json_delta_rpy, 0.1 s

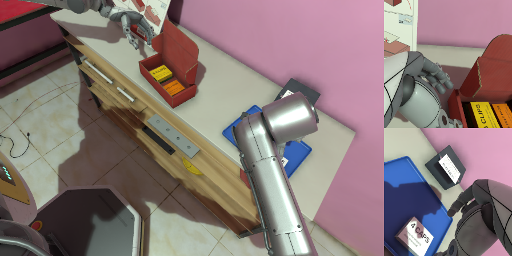R 634 -404 880, 1 -29 -96, 100 8 -1, 44, tips 12 9 134, 17 92 136, 7 47 80, -11 43 71. L 661 203 860, -14 -75 -64, -99 7 13, 53, tips 13 -16 134, 25 -86 135, 7 -86 135, -12 -86 131. Base. Camera 230 -359 1372, 45 30 -84, 66 -75 9

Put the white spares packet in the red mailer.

{"right": {"position": {"x": 0.5, "y": -0.9, "z": 0.2}, "rotation": {"roll": -0.2, "pitch": -0.1, "yaw": -0.4}, "grip": 0.43}, "left": {"grip": 0.52}}
